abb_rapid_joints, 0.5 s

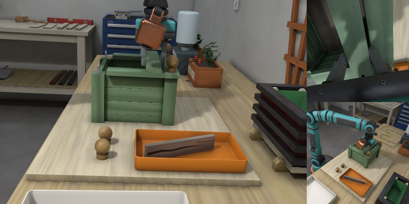R joints -14 1 90 0 89 107, 651 147 192, 0 0 -100, 100 -6 0, 46. Camera 542 -795 396, 12 94 -33, 99 -10 6
MoveAbsJ [-14.0,1.1,90.0,0.0,88.9,107.5], vmax, fine, tool0;
g_MoveTo 46.0;

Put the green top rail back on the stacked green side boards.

MoveAbsJ [-14.1,1.0,88.1,0.0,90.9,107.5], vmax, fine, tool0;
g_MoveTo 33.1;
